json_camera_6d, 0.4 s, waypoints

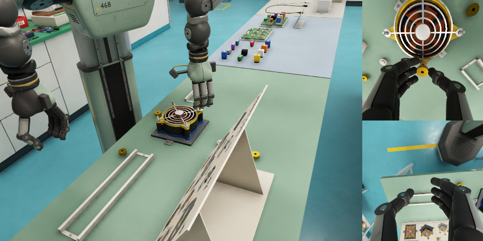R -337 44 734, 7 83 55, 46 -51 72, 36, tips 0 -28 145, 23 25 146, 0 26 146, -23 26 147. L 65 -64 975, 7 85 52, -22 -50 84, 21, tips 0 20 145, 23 -16 146, 0 -19 147, -23 -16 146. Base. Camera 573, -8 -84 -54
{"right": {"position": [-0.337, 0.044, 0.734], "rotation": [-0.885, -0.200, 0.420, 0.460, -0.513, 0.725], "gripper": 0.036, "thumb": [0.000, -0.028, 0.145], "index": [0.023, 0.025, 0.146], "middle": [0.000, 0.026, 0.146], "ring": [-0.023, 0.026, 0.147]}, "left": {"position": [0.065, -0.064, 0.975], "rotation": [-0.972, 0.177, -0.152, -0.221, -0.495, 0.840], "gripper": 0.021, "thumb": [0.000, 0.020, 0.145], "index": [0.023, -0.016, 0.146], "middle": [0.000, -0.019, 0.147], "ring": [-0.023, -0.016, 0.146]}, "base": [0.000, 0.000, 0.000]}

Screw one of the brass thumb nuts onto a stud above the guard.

{"right": {"position": [-0.337, 0.045, 0.734], "rotation": [-0.885, -0.200, 0.420, 0.460, -0.513, 0.725], "gripper": 0.035, "thumb": [0.000, -0.028, 0.145], "index": [0.023, 0.025, 0.146], "middle": [0.000, 0.026, 0.146], "ring": [-0.023, 0.026, 0.146]}, "left": {"position": [0.065, -0.062, 0.976], "rotation": [-0.973, 0.176, -0.152, -0.221, -0.495, 0.840], "gripper": 0.006, "thumb": [0.000, 0.019, 0.145], "index": [0.023, -0.015, 0.146], "middle": [0.000, -0.016, 0.146], "ring": [-0.023, -0.016, 0.146]}, "base": [0.000, 0.000, 0.000]}
